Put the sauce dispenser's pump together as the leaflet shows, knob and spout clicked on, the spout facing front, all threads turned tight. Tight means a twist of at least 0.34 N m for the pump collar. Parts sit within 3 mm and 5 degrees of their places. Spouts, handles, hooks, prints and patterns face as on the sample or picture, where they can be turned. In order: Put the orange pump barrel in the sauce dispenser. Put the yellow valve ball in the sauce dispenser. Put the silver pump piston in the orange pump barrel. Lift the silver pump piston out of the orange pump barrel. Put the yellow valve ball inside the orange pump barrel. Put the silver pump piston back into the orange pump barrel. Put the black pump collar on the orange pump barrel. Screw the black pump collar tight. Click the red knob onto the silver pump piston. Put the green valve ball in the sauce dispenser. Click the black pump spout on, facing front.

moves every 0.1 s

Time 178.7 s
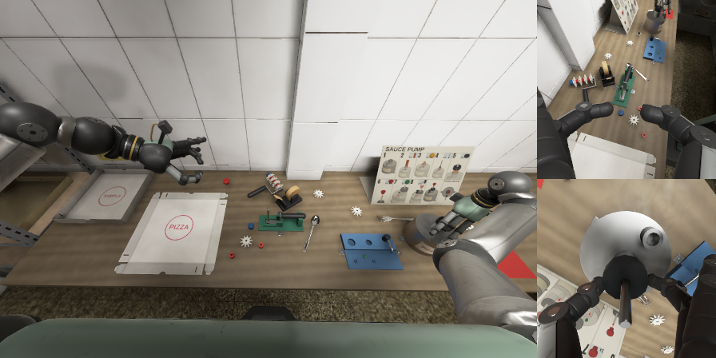C549 R672660330499600499422499438047t500466645i523591639m500531646r477592638e610608277 L456591337580558517521500402029t500525629i523399630m500478631r477397629e361568262

R499498497500552500500
R499498497500553500500r500496502
R499498496499552500500i500499501r500498501
R498498496499552500500
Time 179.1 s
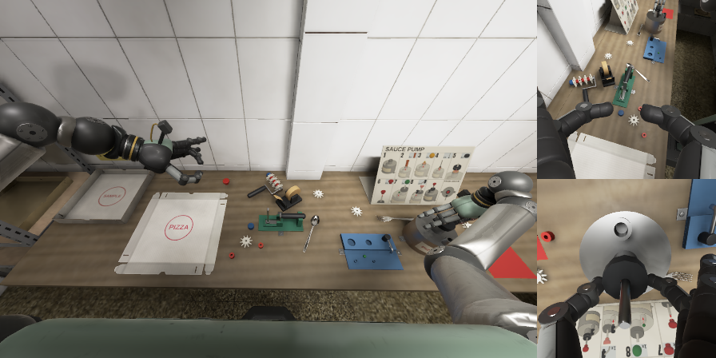C549 R672660330499600500401499510047t500466645i523589640m500531646r477586641e607613275 L456591337580558516521500402029t500525629i523399630m500478631r477397629e361568261

R498498496500553500500r500497502
R498498496500553500500
R497498496499553500500
R497498496499553500500
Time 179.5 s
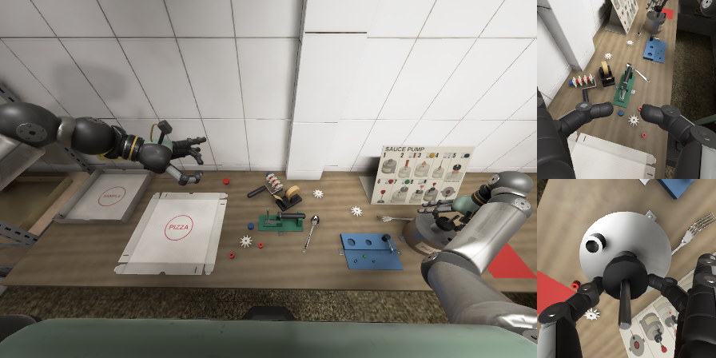C549 R672660330499600500430500572047t500466645i523587641m500531646r477584643e605615273 L456591337580558517521500402029t500525629i523399630m500478631r477397629e361568261

R496498496500553500500r500501499
R496497497500552500500
R496497497500552500500r500500499
R496498497500553500500r500498501
